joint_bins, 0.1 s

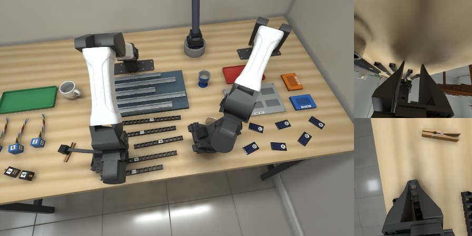R joints -3 43 79 56 118 -95, 503 -444 14, 0 -46 -89, -100 -3 1, 14. L joints 35 56 51 47 59 -45, 488 -77 14, 1 -64 -77, 100 4 -2, 36. Camera 708 -176 664, -47 5 -88, 14 99 -1

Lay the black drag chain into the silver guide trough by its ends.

136 128 127 133 128 136 15 128 127 131 125 128 128 122
